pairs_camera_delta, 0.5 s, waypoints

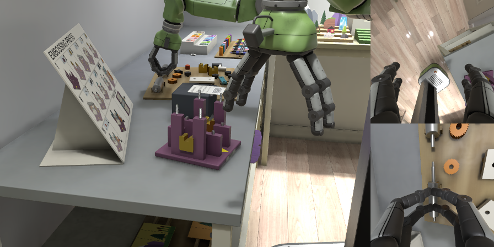R -86 -182 1462, -25 86 44, 97 26 4, 0, tips 19 -6 140, 18 4 139, -18 6 141, -18 -4 140. L 136 -19 624, 0 93 36, -75 -24 62, 126, tips 18 74 147, 18 -74 147, -18 -74 147, -18 74 147. Base. Camera 1229, 0 -93 -36

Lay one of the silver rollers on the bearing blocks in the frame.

R: position x=+14 y=-24 z=-66 rotation rx=-0.7 ry=+2.7 rz=-1.0 grip=+5 thumb thumb_x=+0 thumb_y=-5 thumb_z=+6 index index_x=+0 index_y=+5 index_z=+7 middle middle_x=+0 middle_y=+4 middle_z=+6 ring ring_x=+0 ring_y=-4 ring_z=+7 | L: position x=+0 y=+1 z=-1 rotation rx=+0.1 ry=+0.0 rz=+0.1 | base forward=+0 left=+0 turn_left=+0.0
